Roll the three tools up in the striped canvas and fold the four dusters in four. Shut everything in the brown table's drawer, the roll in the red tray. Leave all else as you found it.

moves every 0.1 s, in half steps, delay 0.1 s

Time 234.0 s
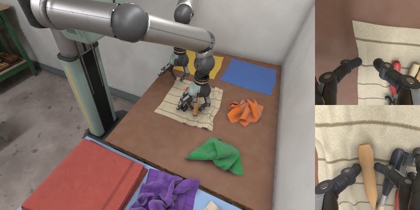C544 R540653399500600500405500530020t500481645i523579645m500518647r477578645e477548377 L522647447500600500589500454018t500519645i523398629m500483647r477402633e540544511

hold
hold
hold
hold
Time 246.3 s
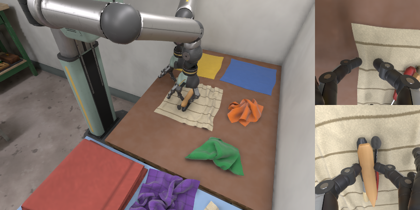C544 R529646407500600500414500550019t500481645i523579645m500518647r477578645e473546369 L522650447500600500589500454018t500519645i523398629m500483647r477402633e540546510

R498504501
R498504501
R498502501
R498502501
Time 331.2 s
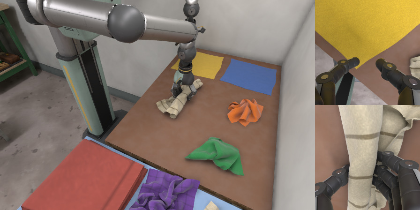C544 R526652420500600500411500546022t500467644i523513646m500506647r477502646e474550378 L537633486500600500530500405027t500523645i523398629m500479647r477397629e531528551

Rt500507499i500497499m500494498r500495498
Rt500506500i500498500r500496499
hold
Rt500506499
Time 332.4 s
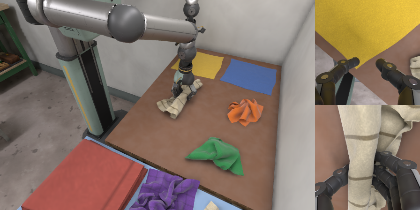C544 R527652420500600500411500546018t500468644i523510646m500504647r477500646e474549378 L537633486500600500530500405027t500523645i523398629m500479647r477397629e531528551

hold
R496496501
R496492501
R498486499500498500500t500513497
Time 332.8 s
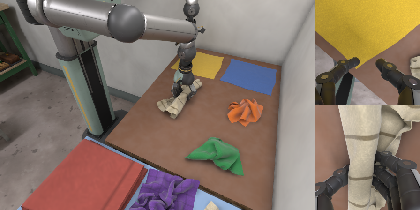C544 R526652420500600500411500546018t500469644i523510646m500504647r477501647e474549378 L537634486500600500530500405027t500523645i523398629m500479647r477397629e531528551

R498480499t500508499i500497500m500494498r500495498
R496478499500498500500t500503500i500499500r500497499
R496478499500496500500
R498478499500496500500m500494498
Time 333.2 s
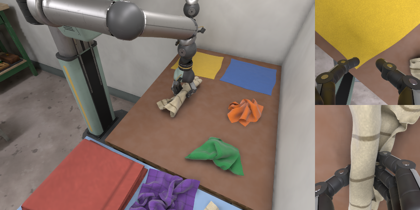C544 R526648420500600500410500544014t500472643i523509646m500503647r477500646e474547377 L537633486500600500530500405027t500523645i523398629m500479647r477397629e531528551

R498478499500496500500t500505499i500497499r500496498
R496478499500494500500t500507499m500493497r500495498
R496478499500494500500t500508499i500496499m500492497
R496480499500494500500t500509498i500495498m500492496r500494497e502482506
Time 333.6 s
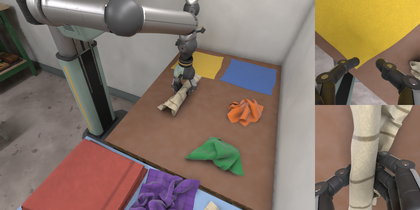C544 R526644420500600500409500541010t500474643i523508645m500501647r477498646e474545377 L537633486500600500530500405027t500523645i523398629m500479647r477397629e531528551

R495482497500494500500t500510497i500495498m500491496e502478506
R495482497500492500500t500511497i500495498r500494497e502478506
R495482497500492500500e499476502
R497482497500494500500e499480502
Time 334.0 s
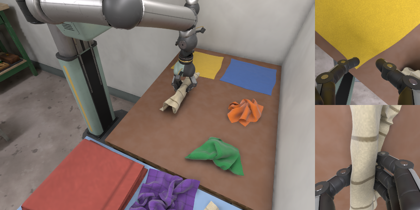C544 R526640419500600500407500536007t500476643i523506645m500501647r477498646e474540377 L537633486500600500530500405027t500523645i523398629m500479647r477397629e531527551

R495480497500494500500
R495480497500494500500t500505499i500498500m500494498r500497498
R495484495500494500500t500501501i500500501m500496499r500499500
R495484495500492500500t500500501i500501501m500497499
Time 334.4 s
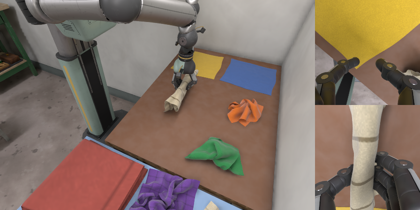C544 R525637419500600500405500531006t500476643i523505645m500500647r477498646e473536376 L537633486500600500530500405027t500523645i523398629m500479647r477397629e531528551

R495482495500492500500t500501500
R495484497500494500500t500503499i500499500m500496498r500498499
R495486497500494500500t500505499
R495486497500494500500i500498499
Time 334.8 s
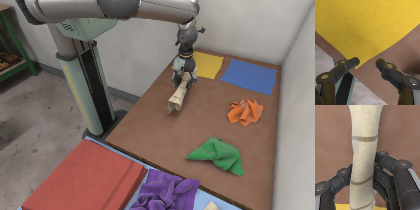C544 R525634418500600500403500526007t500475644i523506646m500500647r477498646e472534376 L537633486500600500530500405027t500523645i523398629m500479647r477397629e531528551

R497488497500496500500t500506498i500497499m500495497r500497498
Rt500507498
Rt500508498i500497499m500494497
R496498499t500508498r500496498
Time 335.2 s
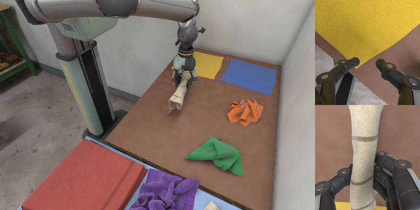C544 R525632418500600499403500524006t500476644i523504645m500500646r477498646e472532375 L537633486500600500530500405027t500523645i523398629m500479647r477397629e531528551

Rt500509497i500497498
Rt500510497i500496498m500493496r500495497
Rt500511496
Rt500509498m500493497r500495498
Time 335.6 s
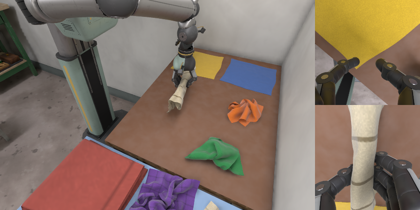C544 R524632418500600499403500524005t500477644i523504645m500500646r477498645e471532375 L537633486500600500530500405027t500523645i523398629m500479647r477397629e531528551

Rt500505499i500499500m500496498r500498499
Rt500501500i500501501m500497499r500499500
hold
Rt500503499i500499499
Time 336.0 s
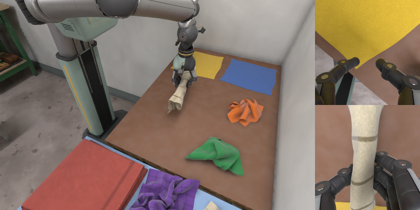C544 R524632418500600499403500524006t500476644i523505646m500500647r477498646e471532375 L537634486500600500530500405027t500523645i523398629m500479647r477397629e531528551

Rt500504499m500496498r500498499
Rt500505499i500498499
Rt500506498m500495497r500497498
Ri500498499
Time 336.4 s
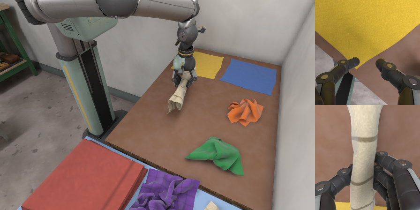C544 R524632418500600499403500524006t500476644i523505645m500500646r477498646e471532375 L537634486500600500530500405027t500523645i523398629m500479647r477397629e531528551

Rt500507498i500497499r500496498
Rt500508498m500494497
Ri500496499
R497496495t500509497m500493497r500495497
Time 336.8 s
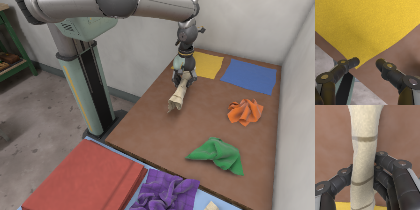C544 R524632418500600499403500524006t500477644i523504645m500500646r477498646e471532375 L537633486500600500530500405027t500523645i523398629m500479647r477397629e531528551

R495494487503500503500t500510497i500496498
R490492478506500509500t500511497i500496498m500492497r500494497
R486490469507500513500t500507498i500497499m500494498r500496499
R484488463508500514500t500503499i500499500m500497499r500498500
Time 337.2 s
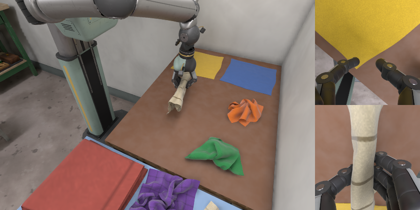C544 R523631414495600502403495524005t500477644i523504645m500500646r477498645e471532374 L537633486500600500530500405027t500523645i523398629m500479647r477397629e531528551

R484488461508500514500t500501500i500501500r500499500e494492493
R481492459508500514500t500502499i500500499e496484499
R481494459508500514500t500504499i500499499r500498498e499488502
R483494459508500514500t500505499m500496498e501496504
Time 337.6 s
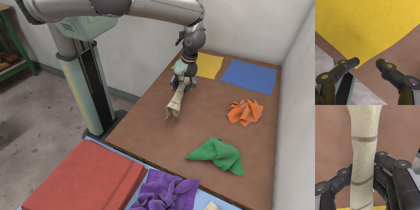C544 R520630406484598508404483523006t500476644i523505645m500500647r477498646e469530371 L537634486500600500530500405027t500523645i523398629m500479647r477397629e531528551

R483496459508500514500t500506498r500497498
R481498457508500514500t500507498i500498499m500495497
R481500457508500516500i500497499
R481502459506500517500t500508497r500496498
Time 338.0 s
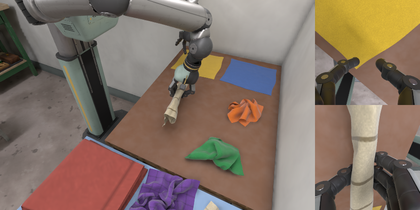C544 R517629397473595514407470521005t500476644i523504645m500499646r477498645e468530371 L537633486500600500530500405027t500523645i523398629m500479647r477397629e531528551

R481502459506500515500t500509497i500497499m500494497e514502521
R479502458508500514500t500510497i500497499r500495498e517502527
R478502456508500514500t500510497i500496499m500493497e520510530
R481504459507500513500t500511497
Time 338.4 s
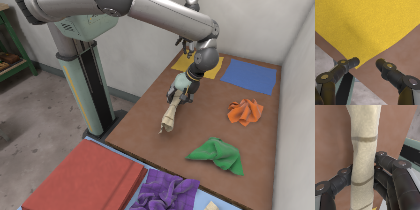C544 R513630388462590520411458519005t500477644i523504645m500499646r477498645e471530375 L537633486500600500530500405027t500523645i523398629m500479647r477397629e531528551

R486504469505500511500i500496498
R489502482r500495497
R492500494501500502500
hold
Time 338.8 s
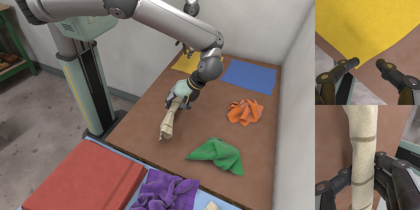C544 R511631382456587523414452518005t500477644i523503645m500499646r477498645e474533379 L537634486500600500530500405027t500523645i523398629m500479647r477397629e531528551

R496498499
hold
hold
hold
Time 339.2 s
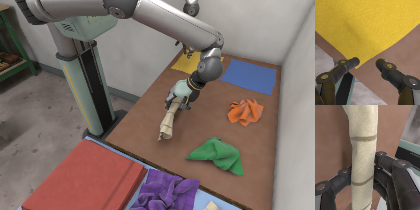C544 R510631382456587523414452518004t500477644i523503645m500499646r477498645e474533379 L537633486500600500530500405027t500523645i523398629m500479647r477397629e531528551

hold
R494498502
hold
R494498500
